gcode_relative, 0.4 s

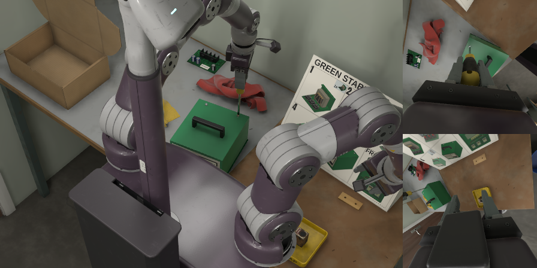R 428 -256 1099, 27 41 -87, -17 -87 -47, 54. L 519 204 1094, 1 0 -100, -91 -42 -1, 33. Base. Camera -529 -502 2313, 51 41 -76, 63 -78 0

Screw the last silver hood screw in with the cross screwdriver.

T2 G91 G1 X-2.5 Y-0.7 Z-4.3 A0.2 B0.1 C-37.2 S0.0
